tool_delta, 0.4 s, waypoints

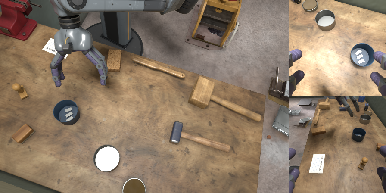R -555 562 552, 77 56 -30, -35 -2 -94, 151, tips 22 -87 176, 22 87 176, -22 87 176, -22 -87 176. L -175 641 333, 6 84 -53, -100 5 -4, 131, tips 22 75 176, 22 -76 176, -22 -76 176, -22 76 176. Camera 1739, 6 92 39, 100 -7 0

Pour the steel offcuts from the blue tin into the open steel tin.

R500500500500500500500 L467575549511525484488t500493501i500509501m500509501r500491501
